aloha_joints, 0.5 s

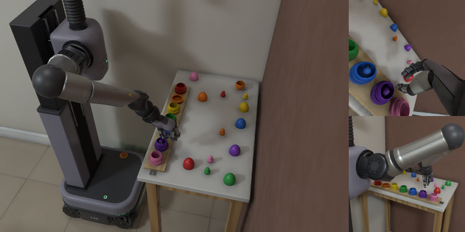R joints 155 56 5 132 -131 -36 83, 442 -217 900, 3 -1 -100, 100 5 3, 21, tips 12 22 105, 20 56 106, 5 56 105, -8 34 55. Torso joints 739. Base. Camera 646 -999 1796, -16 70 -70, 97 23 0
[2.708, 0.982, 0.093, 2.311, -2.290, -0.620, 1.457, 0.27, 0.012, 0.022, 0.105, 0.020, 0.056, 0.106, 0.005, 0.056, 0.105, -0.008, 0.034, 0.055, 0.739, 0.000, 0.000, 0.000]

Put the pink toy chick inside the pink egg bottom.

[2.299, 0.627, 0.352, 1.722, -1.854, -0.497, 1.380, 0.27, 0.012, 0.022, 0.105, 0.020, 0.056, 0.106, 0.005, 0.057, 0.105, -0.009, 0.034, 0.055, 0.739, 0.000, 0.000, 0.000]
